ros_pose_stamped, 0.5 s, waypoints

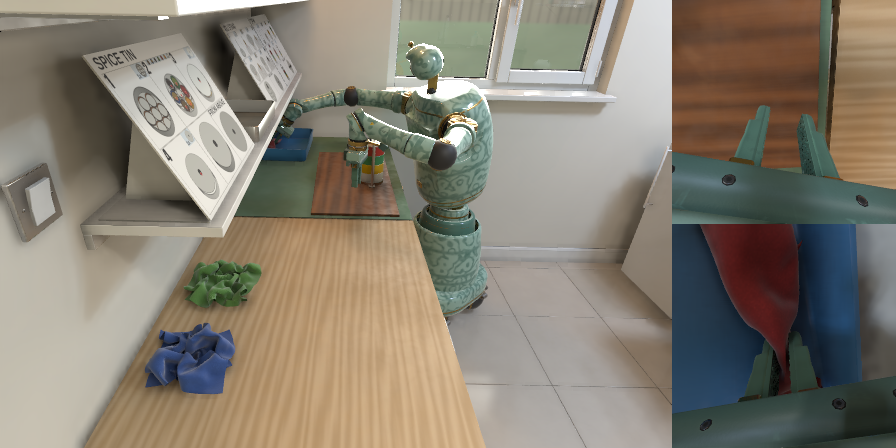R 771 -448 29, 55 -12 -83, 80 -22 56, 11. L 532 296 109, 0 0 -100, 50 87 0, 29. Base. Camera 894 1626 676, -19 -86 -47, -98 21 2
right_pose: {position: {x: 0.7709, y: -0.4479, z: 0.0290}, orientation: {x: 0.758, y: 0.581, z: 0.190, w: 0.226}}
right_gripper: {position: 0.0112}
left_pose: {position: {x: 0.5317, y: 0.2961, z: 0.1086}, orientation: {x: 0.257, y: 0.966, z: 0.000, w: 0.001}}
left_gripper: {position: 0.0288}
base: {forward: 0.0000, left: 0.0000, turn_left: 0.000}

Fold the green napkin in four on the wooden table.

right_pose: {position: {x: 0.7703, y: -0.4481, z: 0.0339}, orientation: {x: 0.760, y: 0.577, z: 0.192, w: 0.229}}
right_gripper: {position: 0.0243}
left_pose: {position: {x: 0.5320, y: 0.2967, z: 0.1084}, orientation: {x: 0.257, y: 0.966, z: 0.000, w: 0.001}}
base: {forward: 0.0002, left: 0.0000, turn_left: 0.000}
